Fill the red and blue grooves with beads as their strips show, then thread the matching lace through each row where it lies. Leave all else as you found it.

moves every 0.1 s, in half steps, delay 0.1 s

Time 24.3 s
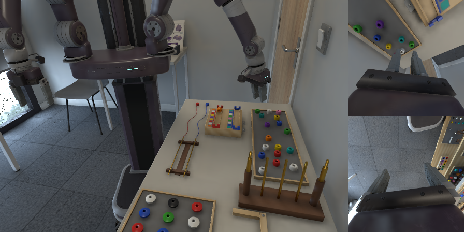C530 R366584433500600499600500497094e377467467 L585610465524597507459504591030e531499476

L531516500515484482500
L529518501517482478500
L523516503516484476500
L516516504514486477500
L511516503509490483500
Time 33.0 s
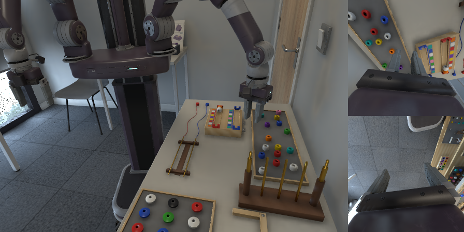C530 R366584433500600499600500497094e377466467 L563607417504600505433499574030e526499451

L541522417529534455500
L538526428526534454500
L532530444520528463500
L525532460512518474500
L516526481505508485500
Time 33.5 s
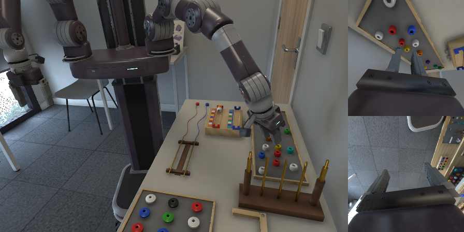C530 R366584433500600499600500497094e377466467 L572614396543588521457500590030e519520432

L509518495
L504510502
L501504506
L500500504
hold
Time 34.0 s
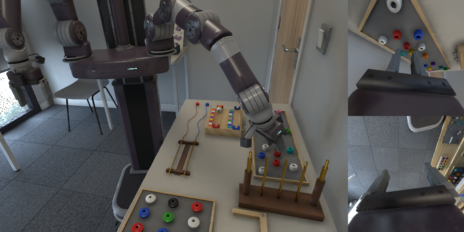C530 R366584433500600499600500497094e377466467 L574618394547586521459500591030e519528430

hold
L503514505
L508530509
L510536508
L509534507
L506524506
